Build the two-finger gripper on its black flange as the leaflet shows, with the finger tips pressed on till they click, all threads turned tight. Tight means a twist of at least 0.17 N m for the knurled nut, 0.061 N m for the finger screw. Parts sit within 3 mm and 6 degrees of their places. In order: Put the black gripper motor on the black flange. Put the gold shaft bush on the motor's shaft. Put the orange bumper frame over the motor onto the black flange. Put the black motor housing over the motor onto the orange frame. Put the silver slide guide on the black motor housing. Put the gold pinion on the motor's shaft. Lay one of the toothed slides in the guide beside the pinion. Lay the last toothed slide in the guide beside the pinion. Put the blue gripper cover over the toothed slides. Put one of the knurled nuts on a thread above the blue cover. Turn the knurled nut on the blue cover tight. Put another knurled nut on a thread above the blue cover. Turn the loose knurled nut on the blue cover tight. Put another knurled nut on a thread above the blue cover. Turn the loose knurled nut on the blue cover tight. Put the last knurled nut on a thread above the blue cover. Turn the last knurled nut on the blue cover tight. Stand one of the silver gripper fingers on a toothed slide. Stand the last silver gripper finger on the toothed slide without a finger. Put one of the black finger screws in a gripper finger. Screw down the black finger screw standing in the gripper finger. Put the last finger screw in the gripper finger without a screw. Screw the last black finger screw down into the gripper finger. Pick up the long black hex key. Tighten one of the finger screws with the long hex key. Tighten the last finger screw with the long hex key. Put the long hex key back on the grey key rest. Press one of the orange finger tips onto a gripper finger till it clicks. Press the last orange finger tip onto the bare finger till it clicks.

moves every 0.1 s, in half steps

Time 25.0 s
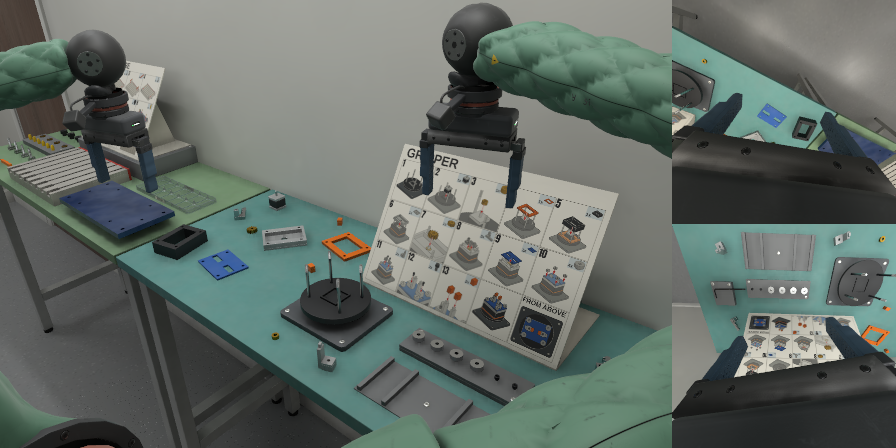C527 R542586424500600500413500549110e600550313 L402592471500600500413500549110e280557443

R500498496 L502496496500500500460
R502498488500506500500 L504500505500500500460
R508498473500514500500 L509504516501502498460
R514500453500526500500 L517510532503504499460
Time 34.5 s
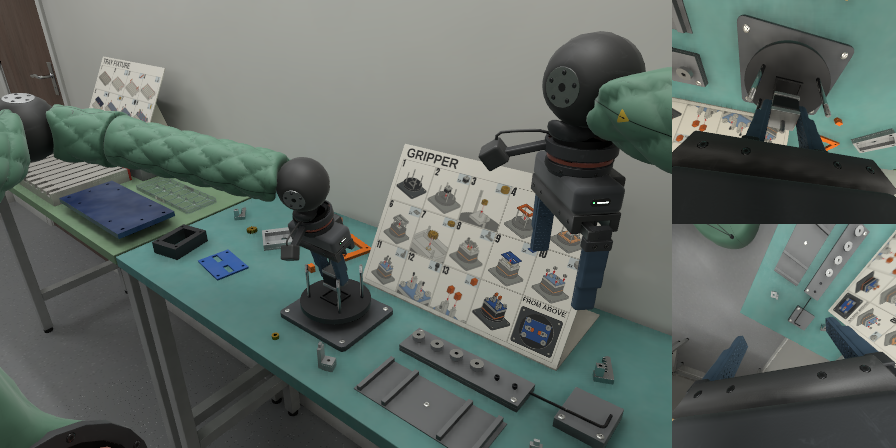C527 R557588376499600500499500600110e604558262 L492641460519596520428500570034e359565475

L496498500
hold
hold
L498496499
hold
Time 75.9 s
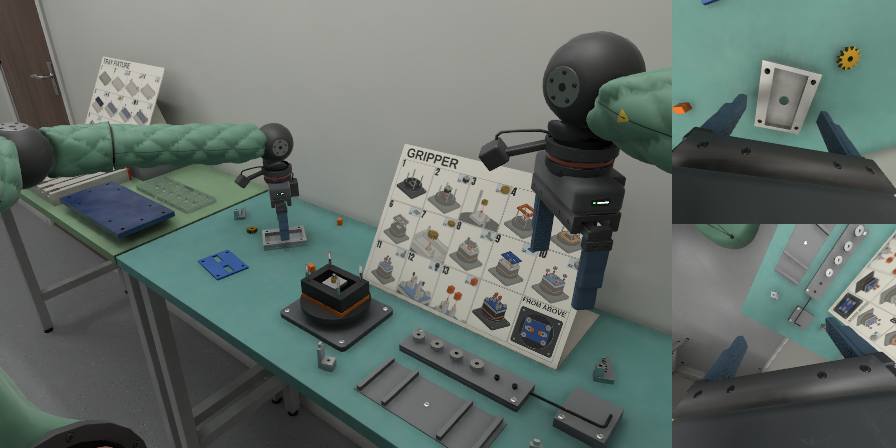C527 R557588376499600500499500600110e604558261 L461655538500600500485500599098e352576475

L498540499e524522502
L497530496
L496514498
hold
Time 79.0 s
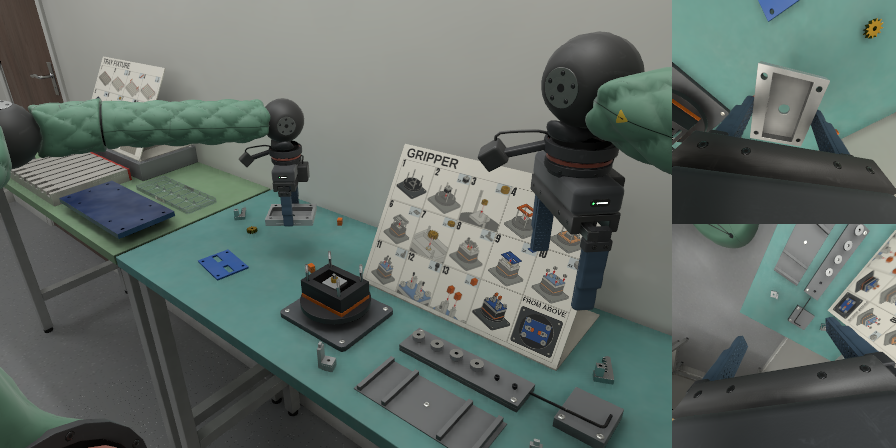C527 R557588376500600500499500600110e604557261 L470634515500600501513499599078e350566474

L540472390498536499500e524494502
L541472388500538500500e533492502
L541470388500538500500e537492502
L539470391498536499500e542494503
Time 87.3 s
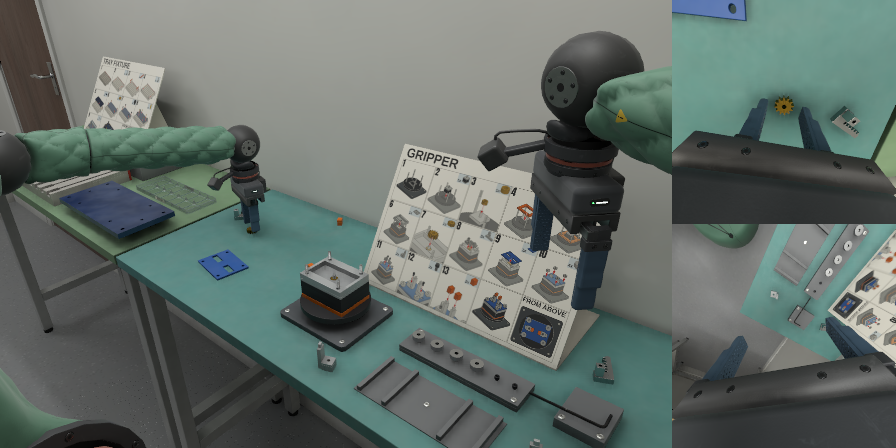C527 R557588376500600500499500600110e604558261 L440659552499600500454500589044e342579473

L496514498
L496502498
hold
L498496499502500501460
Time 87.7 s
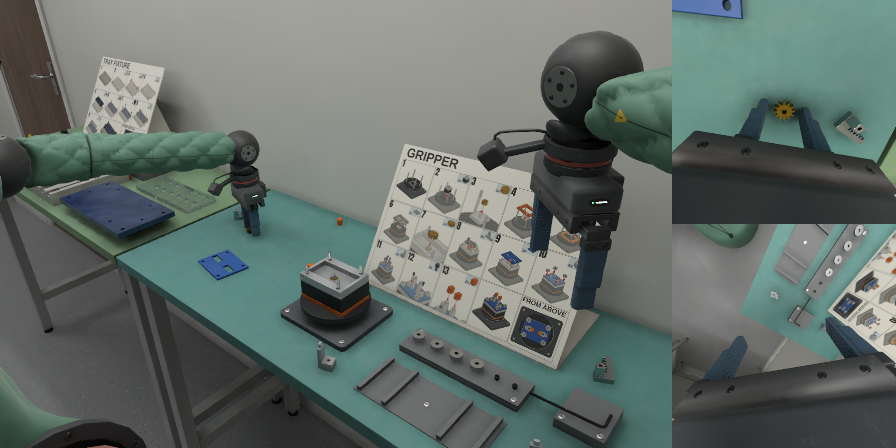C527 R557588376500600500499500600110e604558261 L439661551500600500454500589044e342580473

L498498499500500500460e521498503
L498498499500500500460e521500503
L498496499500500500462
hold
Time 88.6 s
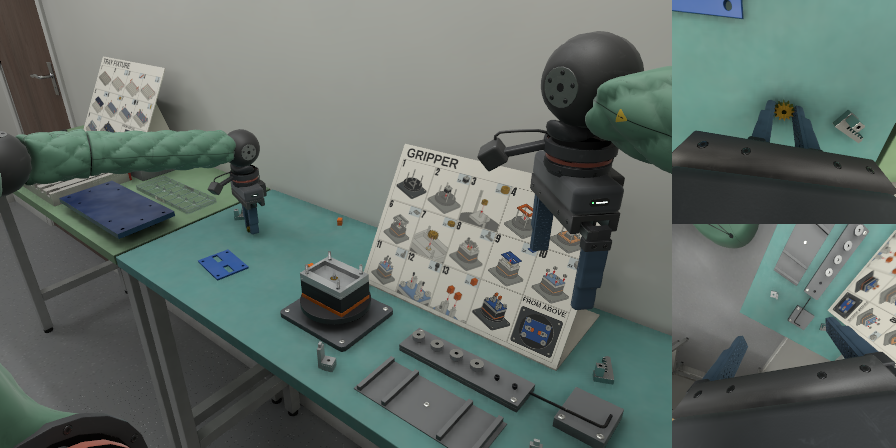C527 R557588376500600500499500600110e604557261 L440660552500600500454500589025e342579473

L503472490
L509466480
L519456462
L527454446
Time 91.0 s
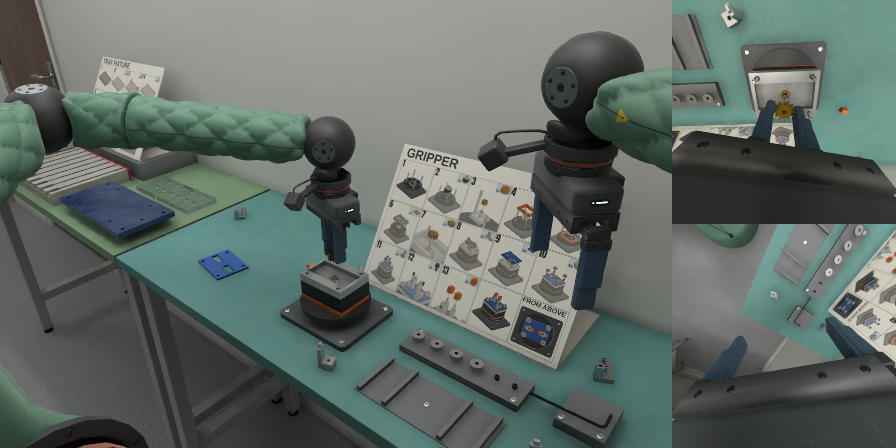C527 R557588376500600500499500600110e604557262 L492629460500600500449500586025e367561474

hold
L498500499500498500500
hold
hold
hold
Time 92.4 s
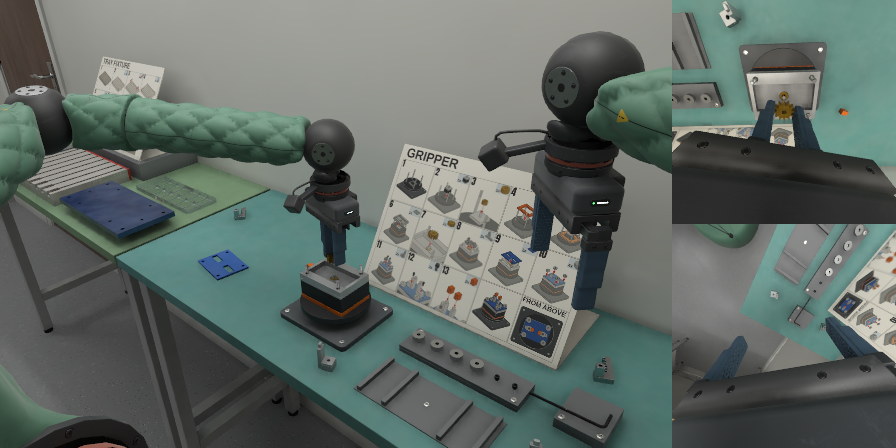C527 R557588376500600500499500600110e604557262 L492630461500600500449500586025e367561475

hold
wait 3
L496510498
L495522497
L495526497e511516501
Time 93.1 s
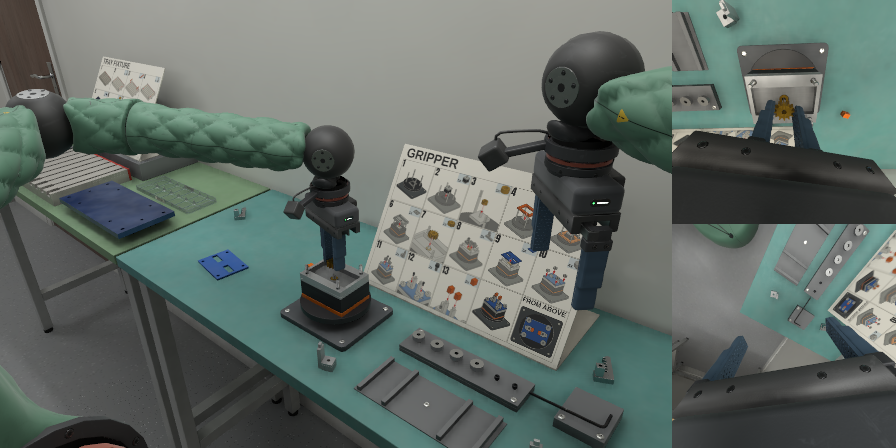C527 R557588376500600500499500600110e604557262 L492634460500600500449500586025e367563475

L495522497e511514501
L496514498e506512501
L496508498
L498504499
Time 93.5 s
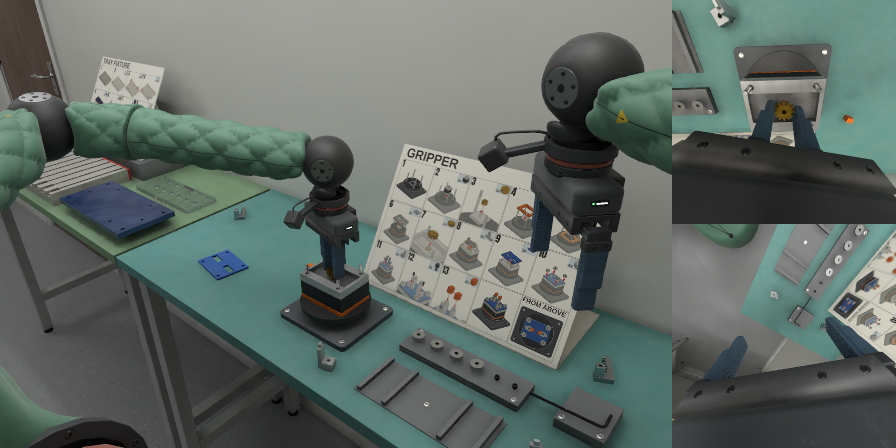C527 R557589376500600500499500600110e604557262 L491637460500600500449500586025e367564475

L498502499
L497502501
hold
hold
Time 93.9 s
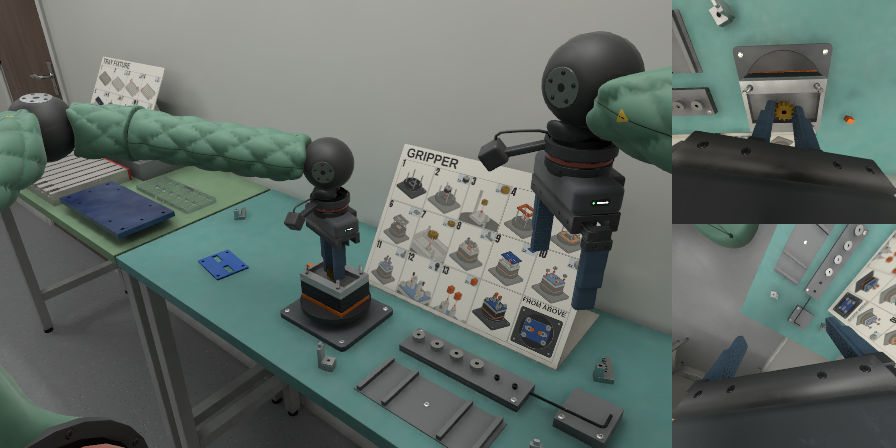C527 R557588376500600500499500600110e604557262 L492638460500600500449500586025e367565475

L496502498
L496506498
L496506500
L497504501
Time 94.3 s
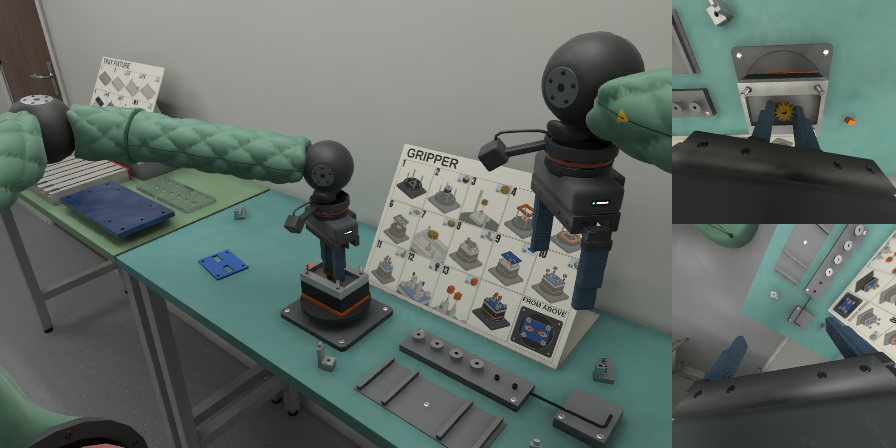C527 R557588376500600500499500600110e604557262 L491639460500600500449500586025e367565475

L496502498
hold
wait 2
L498500499500500500510
L498500499500500500509
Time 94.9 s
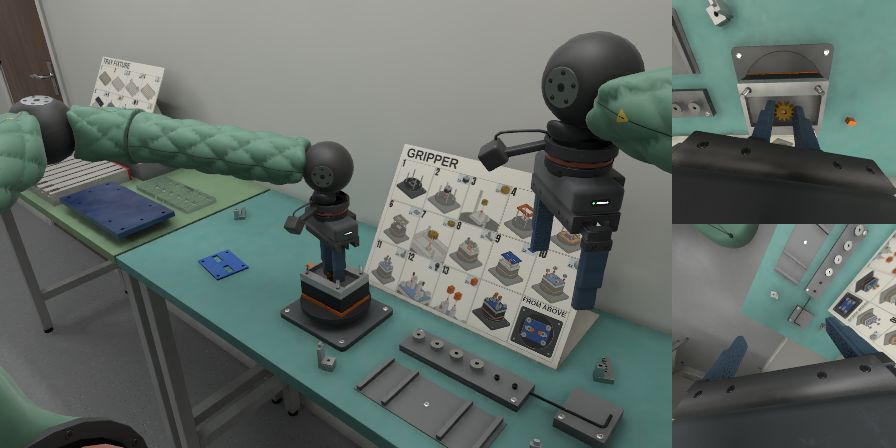C527 R557588376500600500499500600110e604557262 L491640460500600500449500586025e367566475

hold
hold
L497492501
L497482501
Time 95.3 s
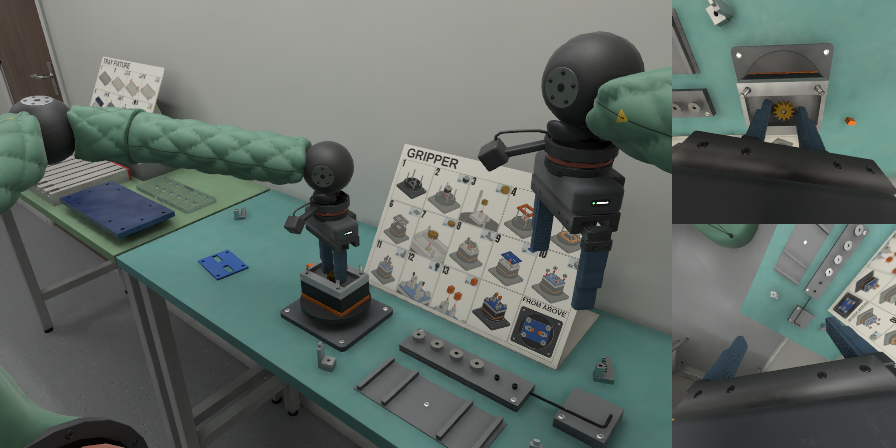C527 R557588376500600500499500600110e604557262 L491639461500600500449500586034e367566475

L496468498
L496456498
L493448505e501478498
L489446517500502500500e496478498
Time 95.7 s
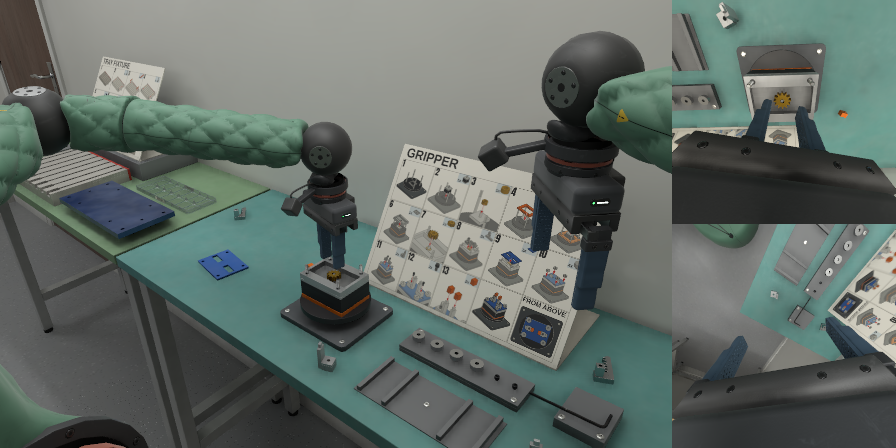C527 R557588376500600500499500600110e604557262 L491631461500600500449500586034e366562475

L480456532500504500495e489486499
L469470547500506500500e478494499
L460484565498508499500
L451502580498510499500
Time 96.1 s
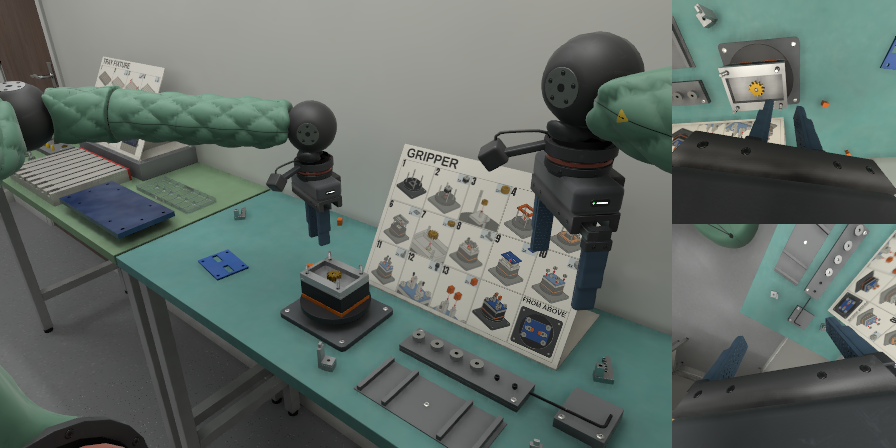C527 R557588376500600500499500600110e604557262 L484625473500600499453501588029e359559474

L443512594500510500500
L440516597502512501500e460516498
L439518599502512501500e463514498
L440518601501512498500e467518498
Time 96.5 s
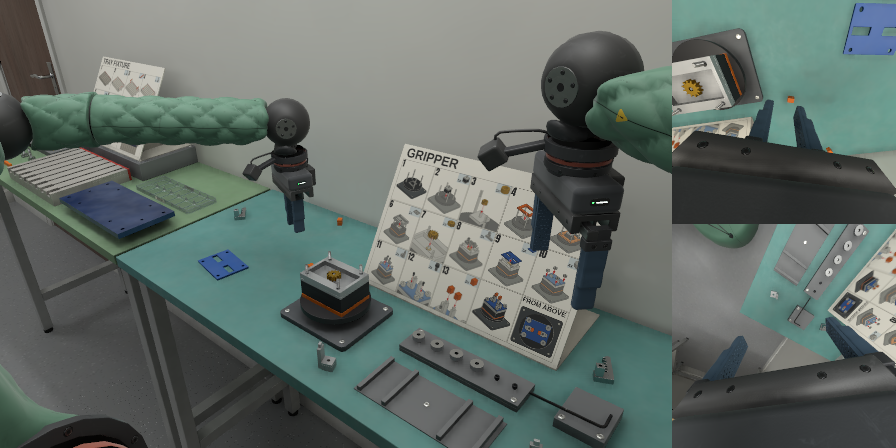C527 R557588376500600500499500600110e604557261 L471629495500600500461500592029e348562474

L440520601501512498500
L440522601502512501500
L440520601502512501500
L440518601500512500500e491520500
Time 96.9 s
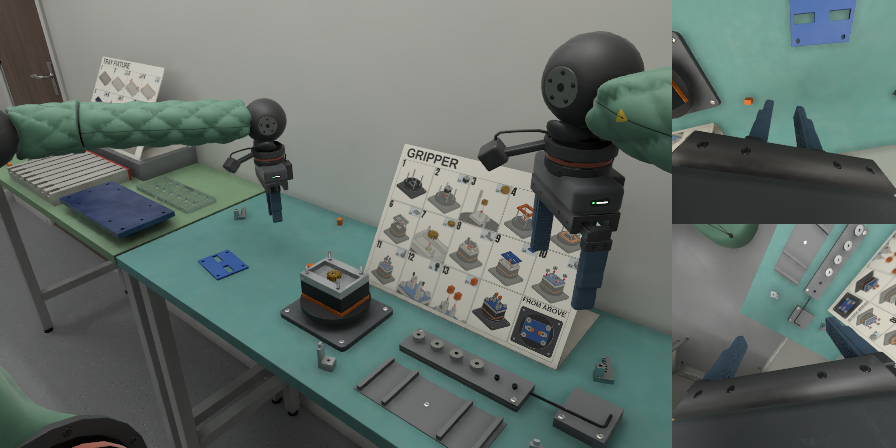C527 R557588376500600500499500600110e604557261 L460634514500600500469500595029e340566473

L439520603500512500500e496518500
L440520601503512499500e502518501
L440520600503512499500e510520503
L440518601500512500500e519520503
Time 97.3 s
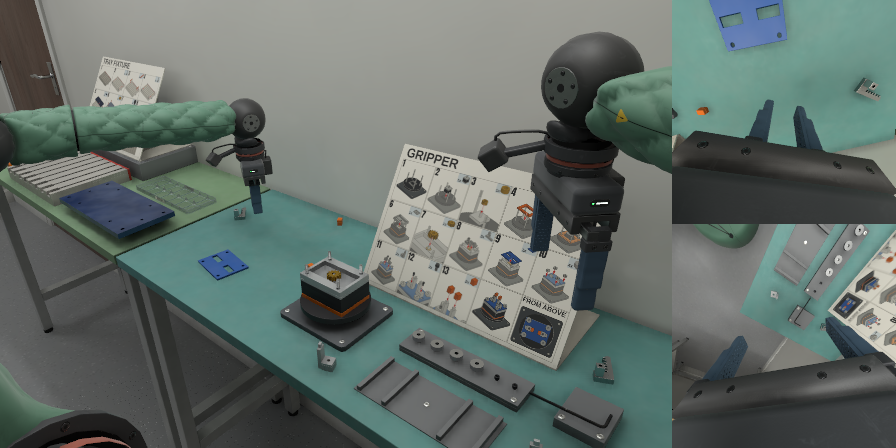C527 R557588376500600500499500600110e604556261 L445639539500600499479501598029e338569472

L440518600500512500500e528520507
L440520601502512501500e535526508
L444516593503510499500e537518507
L449522584503508499500
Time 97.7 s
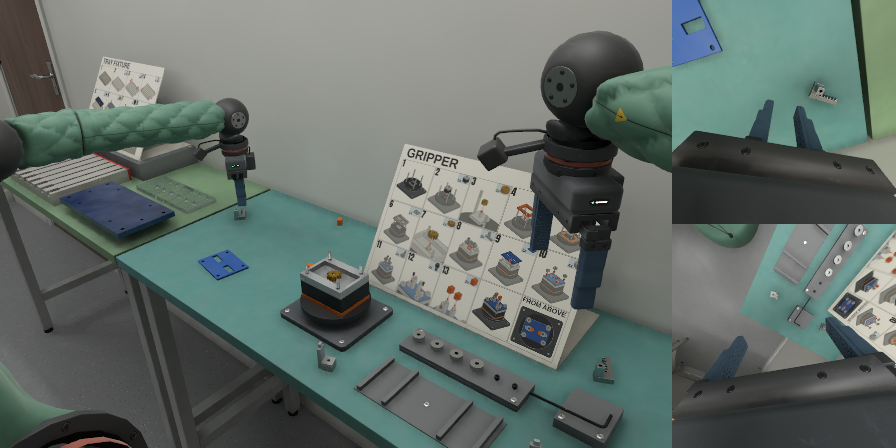C527 R557589376500600500499500600110e604556261 L433644560500600499487501599029e340572473

L457520570502508501500
L472514551502506501500
L480514532503504499500
L489510517
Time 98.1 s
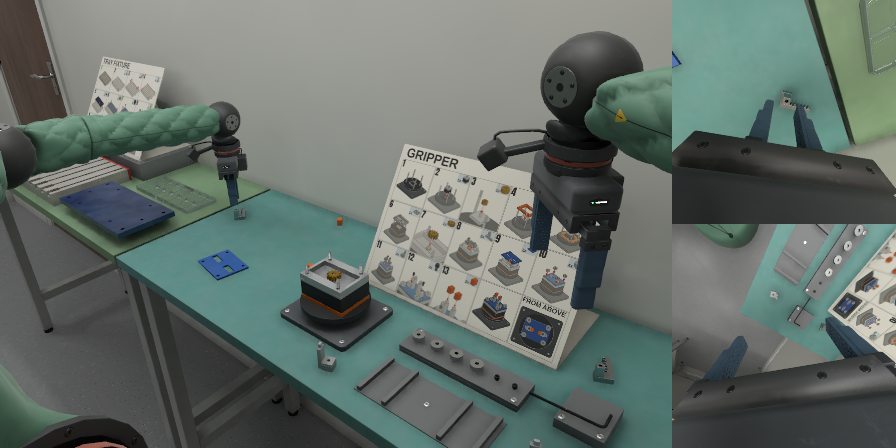C527 R557588376500600500499500600110e604557261 L427648571500600500491501600029e345576474

L494504506
hold
hold
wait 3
L499498497
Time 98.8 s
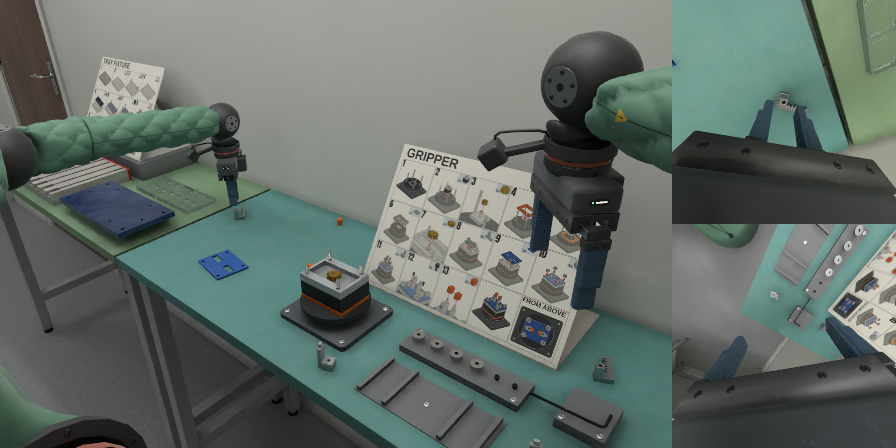C527 R557588376500600500499500600110e604557261 L427649571500600500491500600029e345577474

L500496496
hold
hold
L498498499
L498502499
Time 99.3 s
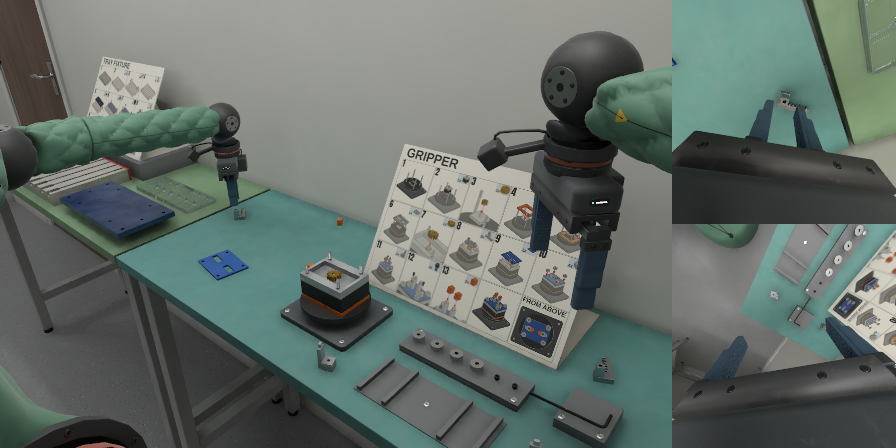C527 R557588376500600500499500600110e604557261 L427649571500600500491500600029e345577474

L498518499
L498534499
L499540497
L498532499e530518503
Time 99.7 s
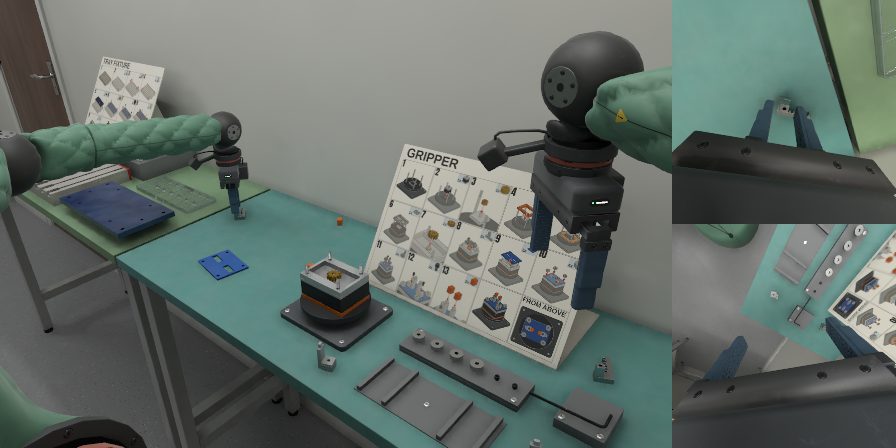C527 R557588376500600500499500600110e604557261 L427655571500600500491500600029e346580474

L498518499
hold
hold
L499494497500500500470
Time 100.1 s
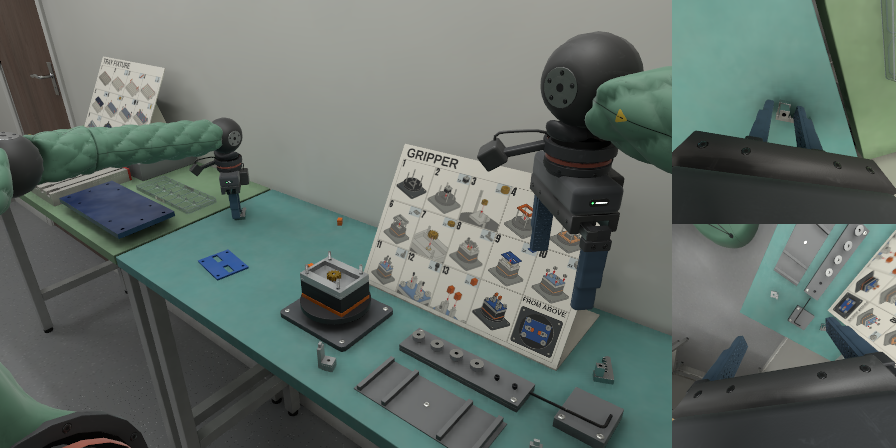C527 R557588376500600500499500600110e604557261 L427658571500600500491500600029e347580474

hold
hold
hold
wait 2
L496490498
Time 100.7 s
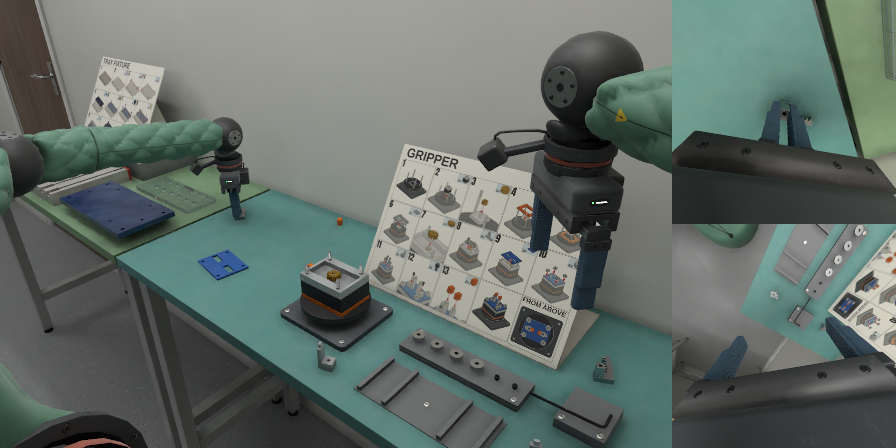C527 R557588376500600500499500600110e604557261 L427658571500600500491500600011e347580474

L497482496
L502472492
L507468483500498500500
L516462468500494500500
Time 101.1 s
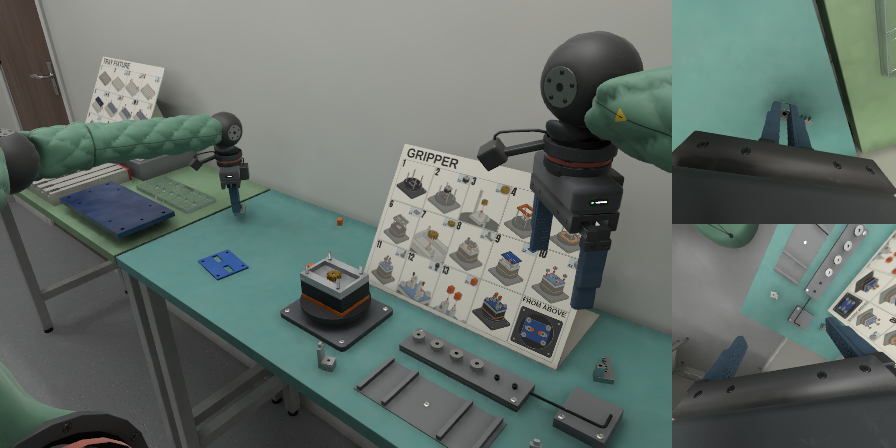C527 R557588376500600500499500600110e604557261 L428653569500600500491500600011e345578474

L526460453500492500500
L536460435500490500500
Re502500513 L544466419498486499500e500484500
L551470407498484499500e502484501
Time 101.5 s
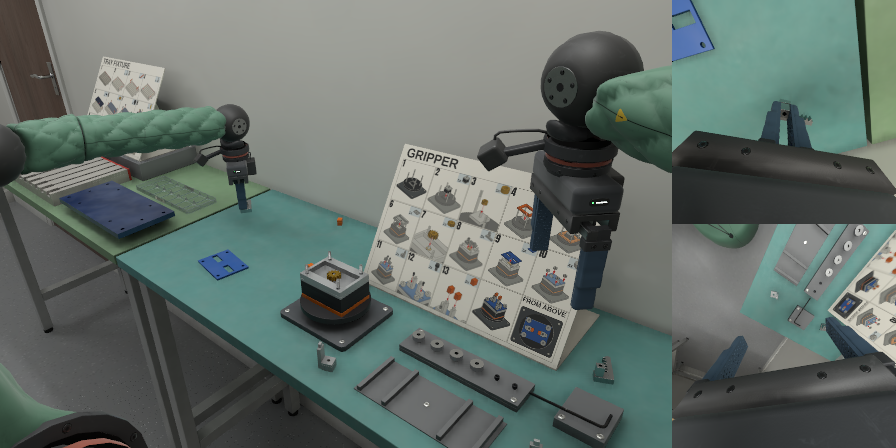C527 R557588376500600500499500600110e604557261 L436646556500600500483500599011e340574473

Re502502517 L557470401500482500500e507488499
L560472396500482500500e512490502
L557474397497482501500e515494502
L560468396498482499500e525486505
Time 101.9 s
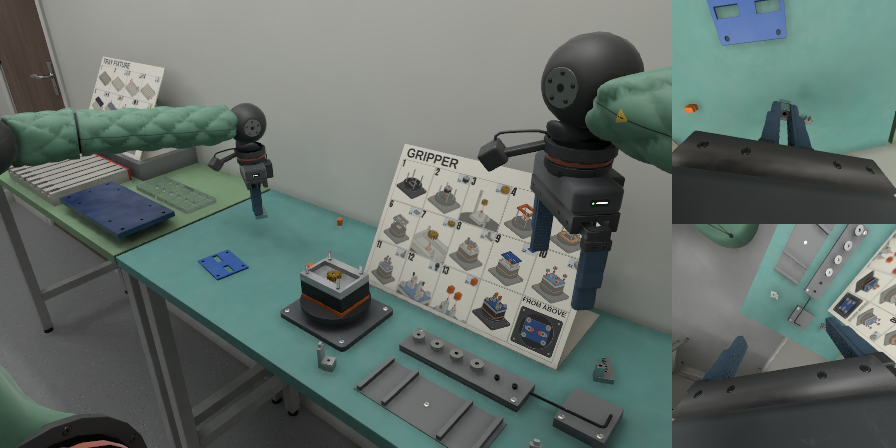C527 R557588376500600500499500600110e604557261 L448640535500600501470499595011e338570472

L560472396498482499500e529488505
L559472398498482499500
L560470396498482499500
L556474398498482499500e540492506
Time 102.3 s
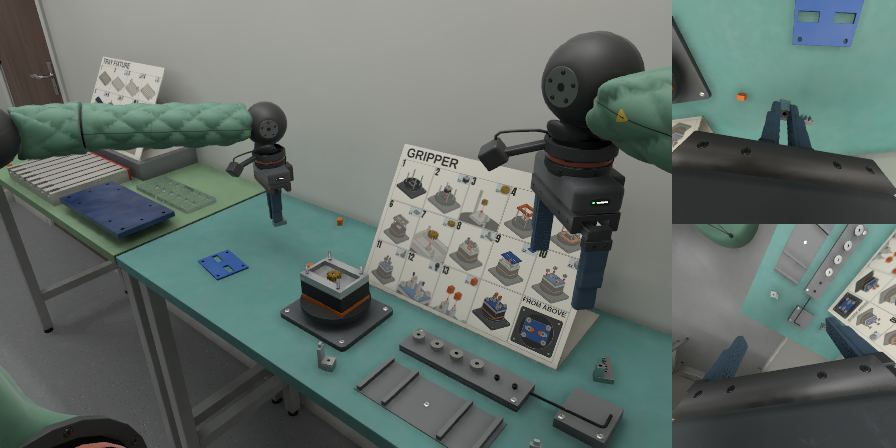C527 R557588376500600500499500600110e604557261 L462635513500600500457500590011e342566473

L557472397498482499500e549486506
L557472397500482500500e553490507
L558472399500484500500e556490506
L559472398498484499500e559490505
